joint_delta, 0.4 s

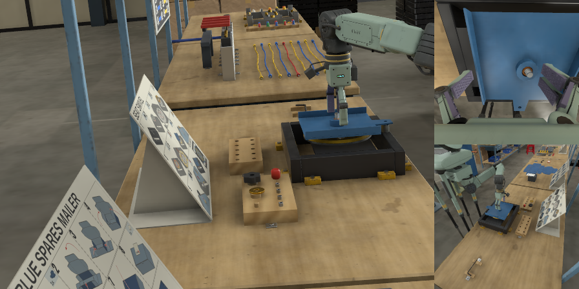R joints -59 109 75 123 66 92 -67, 599 -50 123, 0 0 -100, 0 -100 0, 120. Torso joints 618. Base. Camera 856 1699 614, 4 -96 -29, -100 -1 -9

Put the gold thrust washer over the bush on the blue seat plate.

R491501445417478577678460
